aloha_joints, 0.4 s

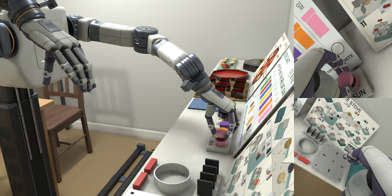R joints 86 80 -59 126 -101 86 -136, 460 -333 301, 0 0 -100, 100 0 0, 96, tips 15 -12 123, 21 106 124, 4 106 125, -13 107 122, -28 104 102. L joints 81 5 -95 50 56 -57 58, 744 6 63, 0 0 -100, -100 0 0, 26, tips 15 -28 124, 25 -68 125, 7 -70 125, -10 -42 56, -22 -42 51. Torso joints 686. Base. Camera 848 -796 459, -38 87 -33, 92 38 -5
[1.420, 0.087, -1.659, 0.880, 0.973, -0.989, 1.015, 0.27, 0.015, -0.028, 0.124, 0.025, -0.068, 0.125, 0.007, -0.070, 0.125, -0.010, -0.042, 0.056, -0.022, -0.042, 0.051, 1.492, 1.395, -1.024, 2.194, -1.764, 1.502, -2.369, 1.00, 0.015, -0.012, 0.123, 0.021, 0.106, 0.124, 0.004, 0.106, 0.125, -0.013, 0.107, 0.122, -0.028, 0.104, 0.102, 0.686, 0.000, 0.000, 0.000]

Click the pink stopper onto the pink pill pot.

[1.391, 0.077, -1.664, 0.860, 0.952, -0.966, 1.024, 0.12, 0.022, -0.066, 0.107, 0.022, -0.048, 0.118, 0.006, -0.050, 0.117, -0.011, -0.043, 0.056, -0.021, -0.041, 0.052, 1.492, 1.395, -1.024, 2.194, -1.764, 1.502, -2.369, 1.00, 0.015, -0.012, 0.123, 0.021, 0.106, 0.124, 0.004, 0.106, 0.125, -0.013, 0.107, 0.122, -0.028, 0.104, 0.102, 0.686, 0.000, 0.000, 0.000]
